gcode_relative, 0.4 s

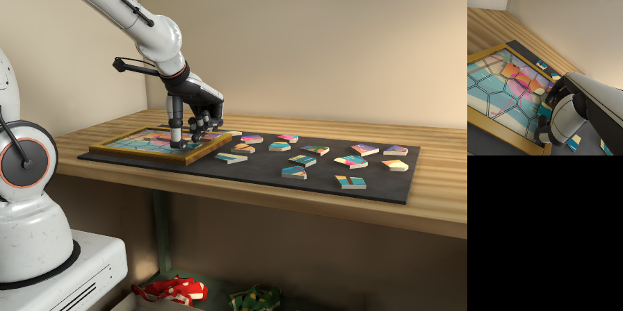R 504 -70 25, 1 1 -100, 100 -4 1, 20, tips 24 37 155, 24 96 157, 9 62 105, -14 57 93, -31 56 83. Camera -385 -569 309, 88 38 -29, 39 -92 -3

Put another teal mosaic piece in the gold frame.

G91 G1 X0.5 Y-18.3 Z14.2 A0.0 B-0.1 C-1.4 S24.3
M100 (thumb) -0.9 -4.1 0.0
M100 (index) -1.0 4.2 0.0
M100 (little) 0.7 -1.1 0.5
